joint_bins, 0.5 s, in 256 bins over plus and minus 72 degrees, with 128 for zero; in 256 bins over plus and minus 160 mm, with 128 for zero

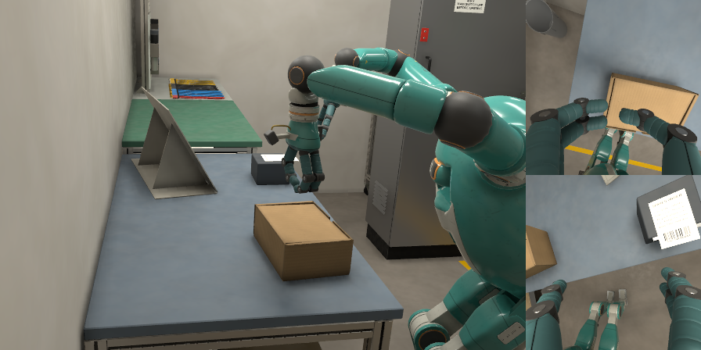R joints 135 96 -87 123 -71 71 -35, 469 -218 192, 26 26 -93, 6 -97 -25, 126, tips 0 -75 145, 12 74 147, -12 74 146. L joints 136 86 -94 91 -70 97 -27, 524 345 203, -1 1 -100, 50 -87 -1, 13, tips 0 16 129, 12 -15 131, -12 -15 130. Torso joints 371. Base. Camera 522 1379 566, 7 -95 -31, -99 -9 5

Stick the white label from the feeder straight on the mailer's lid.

128 128 128 128 128 128 128 255 128 128 128 128 128 128 128 128 128 128 128 128 128 128 128 128 27 128 128 128 128 128 128 128 128 128 128 113 119 114
